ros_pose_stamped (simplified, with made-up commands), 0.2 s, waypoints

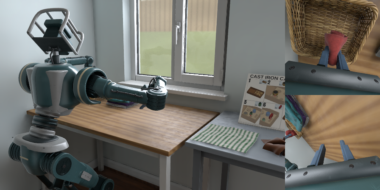R 406 -261 868, 11 69 -71, -35 -65 -68, 42. L 607 345 876, 1 7 -100, -8 -99 -7, 20. Base. Camera -847 -1060 1291, 82 51 -24, 53 -85 -1
right_pose: {position: {x: 0.4060, y: -0.2613, z: 0.8681}, orientation: {x: -0.907, y: 0.184, z: 0.015, w: 0.378}}
right_gripper: {position: 0.0418}
left_pose: {position: {x: 0.6069, y: 0.3448, z: 0.8757}, orientation: {x: -0.999, y: 0.038, z: -0.003, w: 0.035}}
left_gripper: {position: 0.0195}
base: {forward: 0.0000, left: 0.0000, turn_left: 0.000}

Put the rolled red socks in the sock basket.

right_pose: {position: {x: 0.4061, y: -0.2613, z: 0.8681}, orientation: {x: -0.907, y: 0.184, z: 0.016, w: 0.378}}
left_pose: {position: {x: 0.6070, y: 0.3501, z: 0.8677}, orientation: {x: -0.999, y: 0.038, z: -0.004, w: 0.026}}
left_gripper: {position: 0.0191}
